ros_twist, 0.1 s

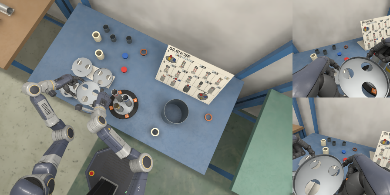R 537 242 261, 1 49 -87, 100 -1 0, 54, tips 13 -1 124, 15 94 125, 6 44 74, -10 40 66, -21 39 59. L 537 364 262, 0 -49 -87, -100 0 0, 51, tips 10 -3 125, 13 -92 125, 6 -44 63, -10 -42 57, -21 -41 51. Base. Camera 494 -79 1260, 16 7 -98, 45 -89 1

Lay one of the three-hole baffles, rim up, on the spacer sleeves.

right_twist: {linear: {x: 0.051, y: -0.171, z: 0.119}, angular: {x: 0.00, y: 0.00, z: 0.00}}
right_gripper: {position: 0.039}
right_thumb: {thumb_x: 0.000, thumb_y: 0.000, thumb_z: 0.000}
right_index: {index_x: 0.000, index_y: 0.000, index_z: 0.000}
right_middle: {middle_x: 0.000, middle_y: 0.000, middle_z: 0.000}
right_ring: {ring_x: 0.000, ring_y: 0.000, ring_z: 0.000}
right_little: {little_x: 0.000, little_y: 0.000, little_z: 0.000}
left_twist: {linear: {x: 0.057, y: -0.180, z: 0.122}, angular: {x: 0.00, y: 0.00, z: 0.00}}
left_gripper: {position: 0.036}
left_thumb: {thumb_x: 0.000, thumb_y: 0.000, thumb_z: 0.000}
left_index: {index_x: 0.000, index_y: 0.000, index_z: 0.000}
left_middle: {middle_x: 0.000, middle_y: 0.000, middle_z: 0.000}
left_ring: {ring_x: 0.000, ring_y: 0.000, ring_z: 0.000}
left_little: {little_x: 0.000, little_y: 0.000, little_z: 0.000}
cmd_vel: {linear: {x: 0.000, y: 0.000}, angular: {z: 0.00}}
